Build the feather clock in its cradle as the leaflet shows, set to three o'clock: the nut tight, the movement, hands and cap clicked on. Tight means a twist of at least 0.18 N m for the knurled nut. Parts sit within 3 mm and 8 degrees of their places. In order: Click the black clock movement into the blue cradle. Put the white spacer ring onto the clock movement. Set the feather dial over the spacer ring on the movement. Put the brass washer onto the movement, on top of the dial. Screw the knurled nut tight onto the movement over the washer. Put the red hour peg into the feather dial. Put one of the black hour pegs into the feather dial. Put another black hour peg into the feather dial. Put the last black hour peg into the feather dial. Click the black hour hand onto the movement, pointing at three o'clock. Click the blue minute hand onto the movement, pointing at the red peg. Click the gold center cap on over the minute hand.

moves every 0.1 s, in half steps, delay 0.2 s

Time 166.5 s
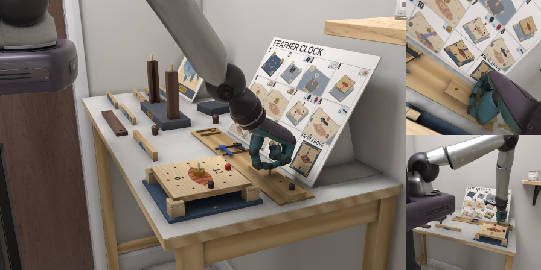C519 R533595469501600500593499537002t518534606i519557608m507544565r490541558l479540553e464470435

R407430459496500472500l500501500
R400440452497500474500t500503498i501495497r500501499l500501499e398454451
R398450451496502480500t500504498i501494497m500500499e394464452
R394464450499500488500t500505497r500501498e388476452
R390480451t500506497i501493496m500501498e383486451
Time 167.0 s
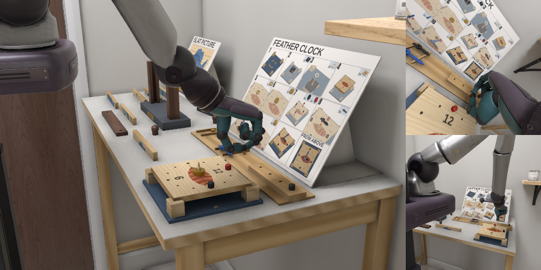C519 R515581460520598496591483537002t518534606i519557608m507544565r490542557l478541552e444458426

R387498456502500506500i501492496l500500499e390496457
R390516466503500516500
R398532480505500524500
R409542489506498527500t501505497i502493496
R430544496505498526500t500503498i501495497
